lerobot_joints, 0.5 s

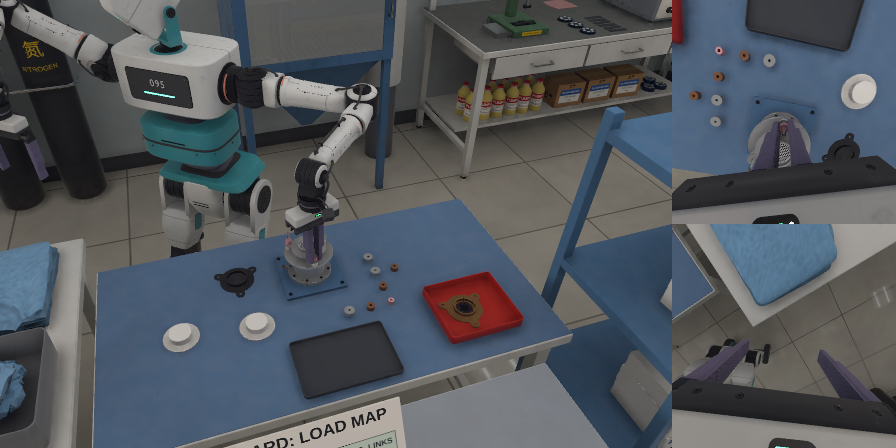R joints -26 130 23 115 -60 68 -144, 395 -321 226, 0 0 -100, 0 -100 0, 128. L joints 89 97 -97 105 88 -83 -114, 327 529 114, 0 0 -100, 85 -53 0, 15. Torso joints 388. Base. Camera 1271 948 1068, -72 -27 -63, -35 94 0
{"right_j1.pos": -26.5, "right_j2.pos": 129.6, "right_j3.pos": 23.0, "right_j4.pos": 115.0, "right_j5.pos": -60.5, "right_j6.pos": 68.3, "right_j7.pos": -143.6, "right_grip.pos": 100, "left_j1.pos": 89.4, "left_j2.pos": 97.4, "left_j3.pos": -96.9, "left_j4.pos": 105.4, "left_j5.pos": 88.1, "left_j6.pos": -82.8, "left_j7.pos": -114.1, "left_grip.pos": 12, "t1.pos": 388.1, "forward.pos": 0.0, "left.pos": 0.0, "turn_left.pos": 0.0}

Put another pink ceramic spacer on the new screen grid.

{"right_j1.pos": -26.4, "right_j2.pos": 129.5, "right_j3.pos": 23.0, "right_j4.pos": 115.0, "right_j5.pos": -60.5, "right_j6.pos": 68.4, "right_j7.pos": -143.6, "right_grip.pos": 100, "left_j1.pos": 90.5, "left_j2.pos": 97.8, "left_j3.pos": -94.4, "left_j4.pos": 105.9, "left_j5.pos": 88.8, "left_j6.pos": -86.2, "left_j7.pos": -114.1, "left_grip.pos": 25, "t1.pos": 388.1, "forward.pos": 0.0, "left.pos": 0.0, "turn_left.pos": 0.0}
